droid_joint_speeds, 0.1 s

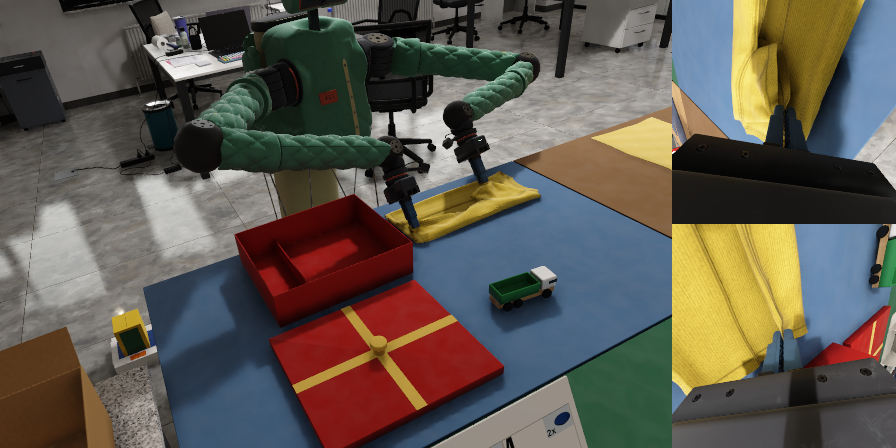R joints 100 48 -115 131 -135 79 15, 684 -186 27, 59 -13 -79, 77 -18 61, 2. L joints 75 51 -86 133 -139 78 -17, 667 124 33, 60 -13 -79, -77 18 -61, 4. Torso joints 567. Camera 1488 -993 761, -70 48 -53, 62 78 -10

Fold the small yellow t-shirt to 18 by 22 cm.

[0.00, 0.00, 0.00, 0.00, 0.00, 0.00, 0.00, 0.84, 0.00, 0.01, 0.00, 0.02, -0.01, 0.01, 0.01, 0.85, 0.000]
